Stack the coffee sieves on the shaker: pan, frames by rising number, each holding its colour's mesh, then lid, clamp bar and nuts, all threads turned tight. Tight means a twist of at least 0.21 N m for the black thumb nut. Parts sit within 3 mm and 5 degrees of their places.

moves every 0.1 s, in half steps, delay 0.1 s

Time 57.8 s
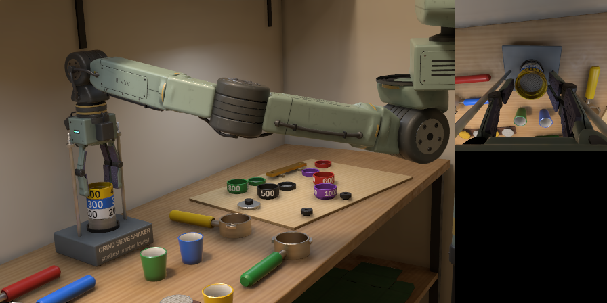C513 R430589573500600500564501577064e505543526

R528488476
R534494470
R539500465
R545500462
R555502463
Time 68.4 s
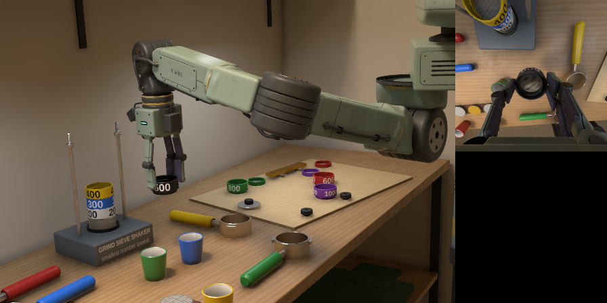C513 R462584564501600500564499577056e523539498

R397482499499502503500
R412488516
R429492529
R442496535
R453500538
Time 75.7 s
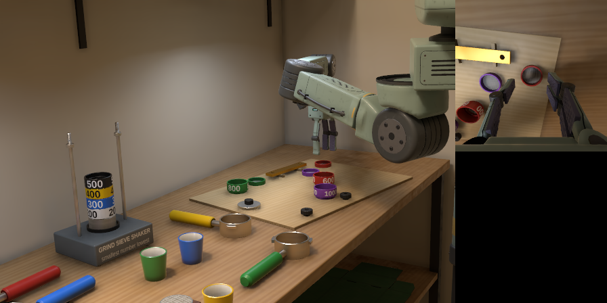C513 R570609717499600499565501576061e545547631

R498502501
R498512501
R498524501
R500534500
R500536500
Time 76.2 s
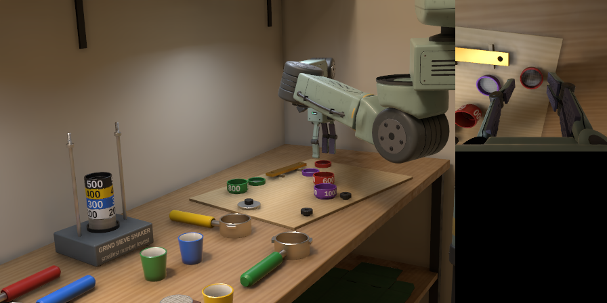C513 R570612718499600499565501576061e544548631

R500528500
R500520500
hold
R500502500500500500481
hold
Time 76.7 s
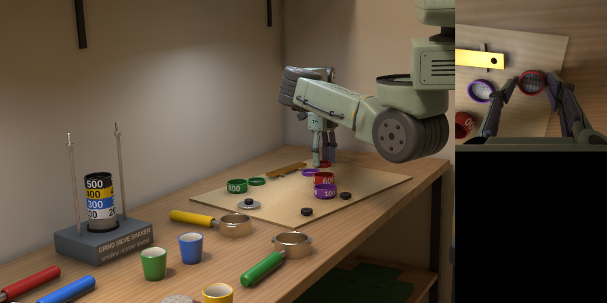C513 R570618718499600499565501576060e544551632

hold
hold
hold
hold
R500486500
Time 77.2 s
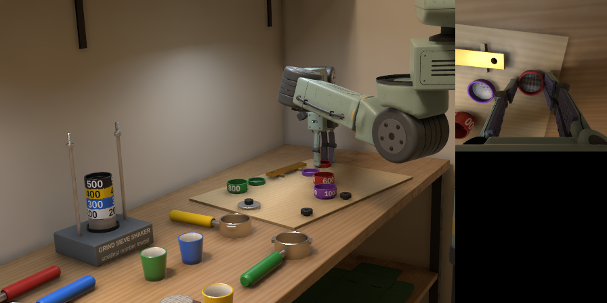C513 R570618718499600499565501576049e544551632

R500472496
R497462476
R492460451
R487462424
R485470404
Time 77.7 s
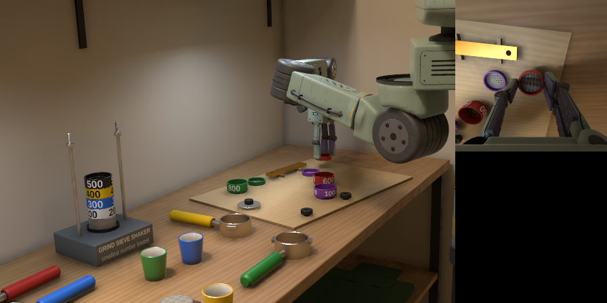C513 R569609711499600500565500576049e539546628

R483480391
R482488389e429480421
R485496393e438486423
R486500403
R489504420
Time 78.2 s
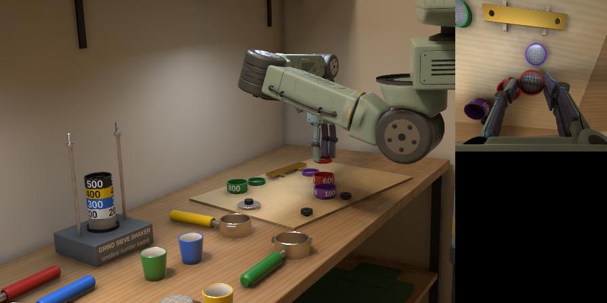C513 R565606683499600501565500576049e520538607

R490506436
R494508455
R497506472
R498502485
hold
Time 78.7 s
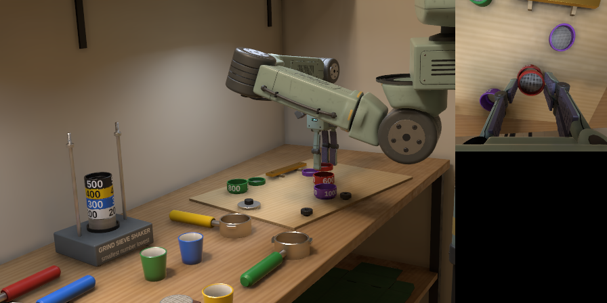C513 R563607670499600500565501576049e513536596

hold
hold
R500508500
R500514500
R501520502
R501520502
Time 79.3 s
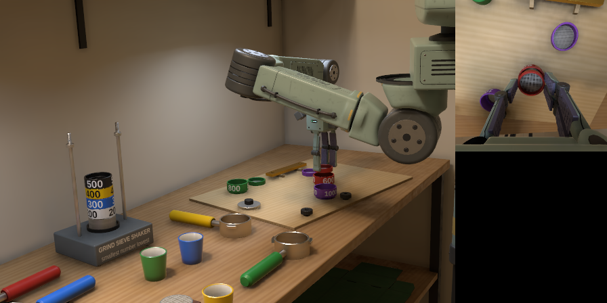C513 R563608670499600499565501576049e513537596

R500516500
R500510500
hold
hold
hold
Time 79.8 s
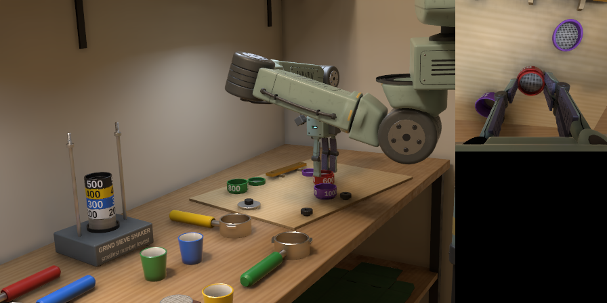C513 R563612670499600499565501576049e513538596

R500500500500498500519
hold
hold
hold
hold
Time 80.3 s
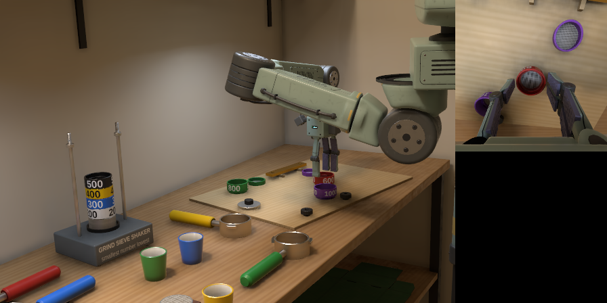C513 R563612670499600499564501577065e513538596

hold
R499508498
R501518497500502500500
R499520498
R500514500
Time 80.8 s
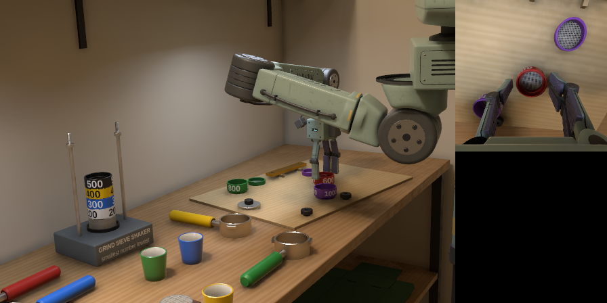C513 R563614670499600499565501576068e513539596

R500508500
R500504500500500500481
R500500500
R500500500500498500500
hold
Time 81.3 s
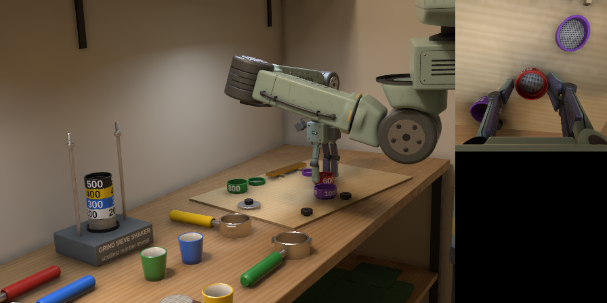C513 R563616670499600499565501576061e512540597

hold
R500500500
R500500500500500500491
hold
hold
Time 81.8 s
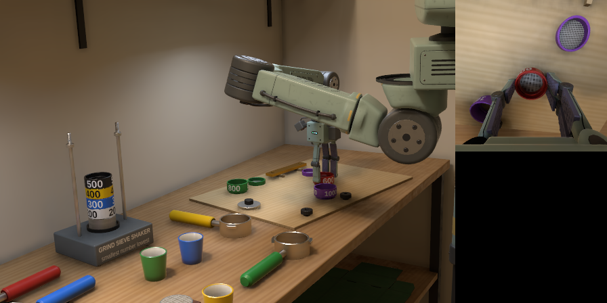C513 R563616670499600500564501577056e512540597

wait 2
R499484498
R493466492
R474452476
R451446457
R431450439
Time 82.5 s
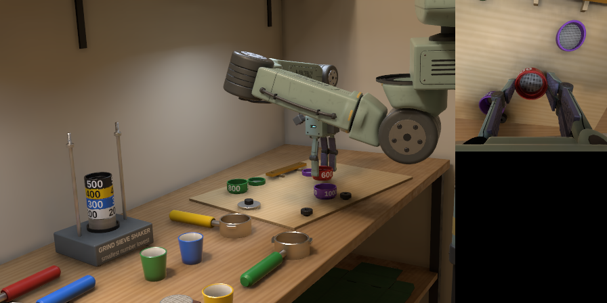C513 R561610667499600500564501577056e512537593

R415456425e466492392
R411462418e462524390
R407462416e469524386
R408464417e483510391
R407466418
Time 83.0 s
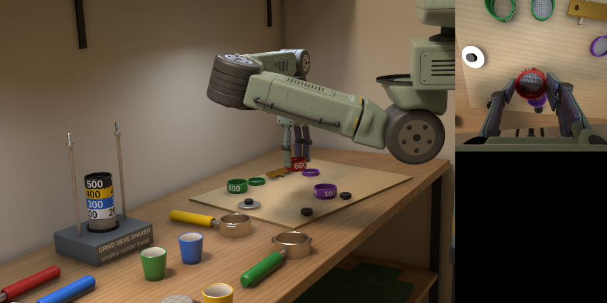C513 R540598648500600500564500577056e503537565

R409468419
R406468417
R408470417
R406472417e522492408
R406472417
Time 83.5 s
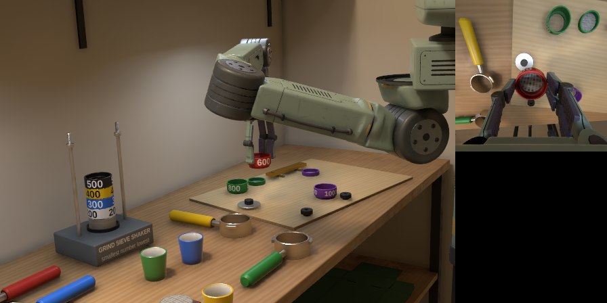C513 R515589626500600500564500577056e504538537

R405470415
R408472417
R406474417
R406476417
R407476416
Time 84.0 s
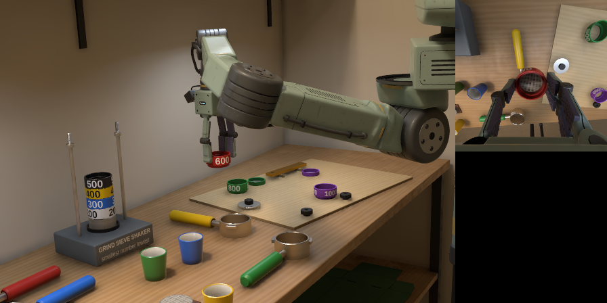C513 R490582604500600500564500577056e510538517

R405476415
R405476415e518490475
R405476415e512488486
R408476420
R413480429
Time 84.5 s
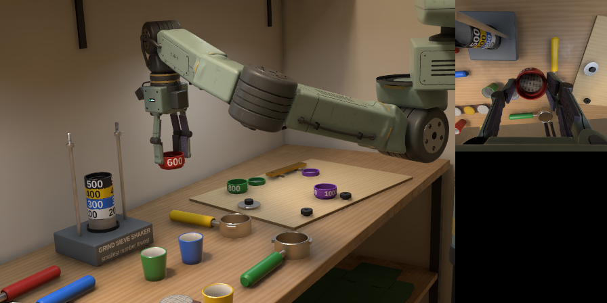C513 R466575581500600500564500577056e515537509

R416484438
R422486460499502503500
R426488477
R434492495
R441496510
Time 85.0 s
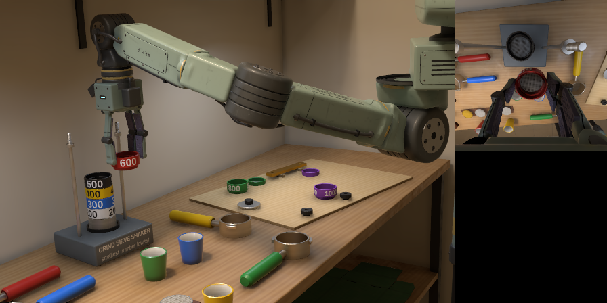C513 R444571567500600500565500576056e512537514

R449498524
R457498533
R466500532
R475500524
R486500515
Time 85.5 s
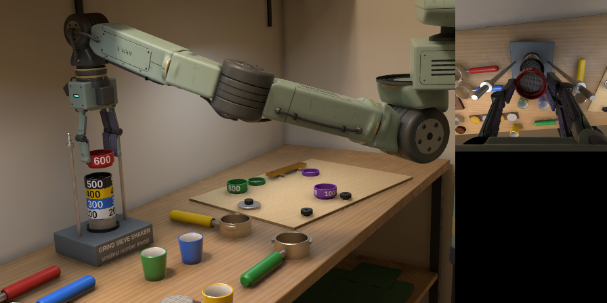C513 R432570571500600500565500576056e507536529

hold
hold
hold
R501510502
R501520502
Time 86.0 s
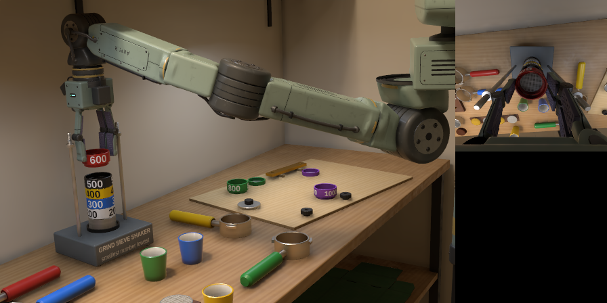C513 R430570573499600500565501576056e506536531

R500530500
R500530500
R500524500
R500516500
hold
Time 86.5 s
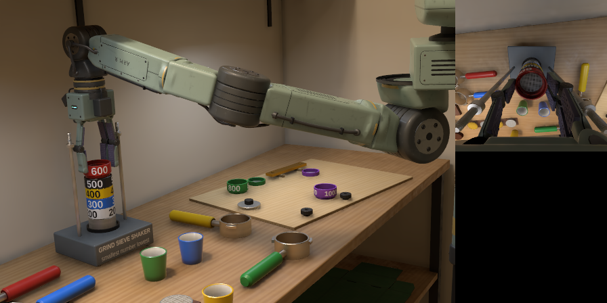C513 R430577573499600500565501576056e505539529

hold
hold
R500500500500500500510
R500500500500498500507
hold
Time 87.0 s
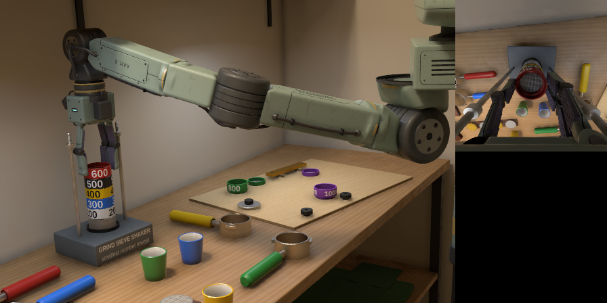C513 R430578573499600500565501576058e505540529

hold
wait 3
R505486497
R509476492
R522476482
R531488474
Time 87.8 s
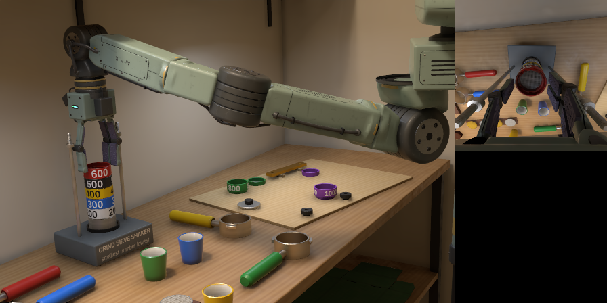C513 R431575573499600500564501577064e506538528

R540496469
R545500473
R552504485
R559506502
R563510527
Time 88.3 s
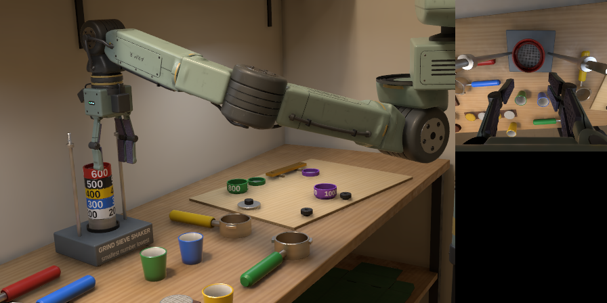C513 R442574566499600500564501577064e512538514

R562512549
R559514572
R556516585501500497497
R558520596
R563524605
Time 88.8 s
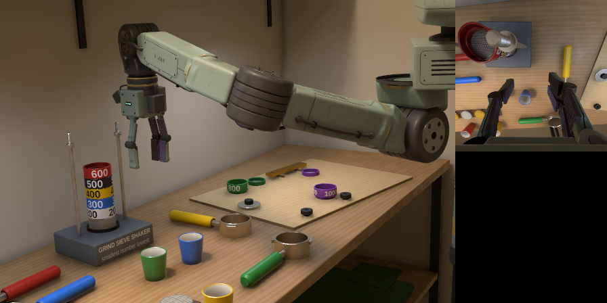C513 R458577580499600500564501577063e513538512

R567524607
R566526605e473508556
R563528605
R564530606
R564530606
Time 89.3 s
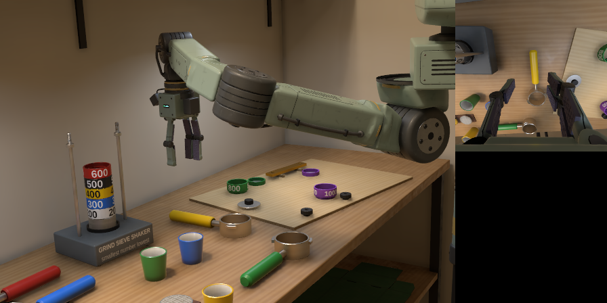C513 R474584608500600499564501577061e507539526

R566532605
R565534604
R562534603
R562534603
R562536603
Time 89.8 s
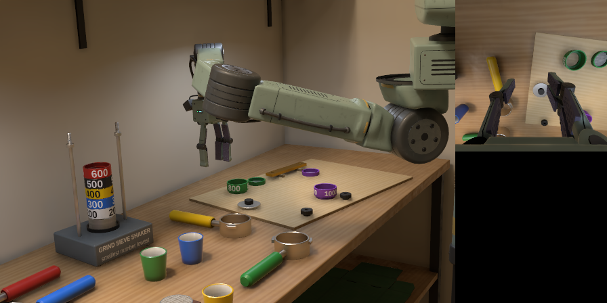C513 R491593636500600499564501577061e502540547

R562536600
R564538602
R559538598e511524596
R557536594e515526591
R547530579
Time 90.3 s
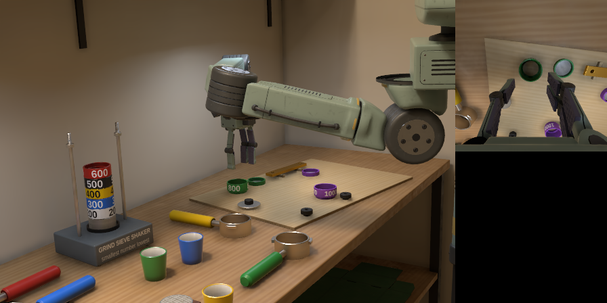C513 R508602663500600499564501577061e503544573

R540524562
R526518543
R516510527
R508504514
R503502505500502500500
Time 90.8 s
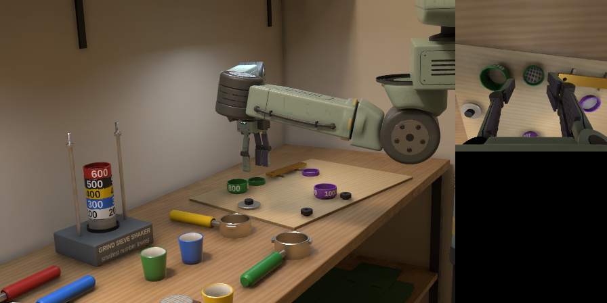C513 R517608678500600499564501577061e507547589

hold
hold
R499512498
R499526498
R499536498
